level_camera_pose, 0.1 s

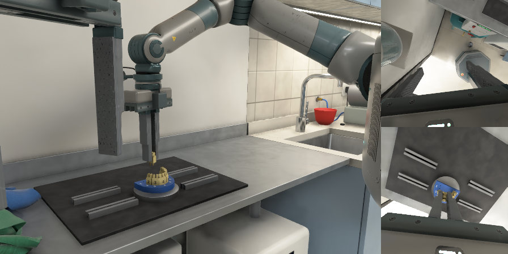R -100 226 773, 1 100 0, 56 -1 83, 13. L -110 83 263, 0 100 0, 36 0 93, 128. Base. Camera 336, 0 19 98, 100 0 0
R475556443501600500556499583013 L473521316500600500536500593128 B500500500

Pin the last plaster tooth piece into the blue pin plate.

R471558441500600500567500574010
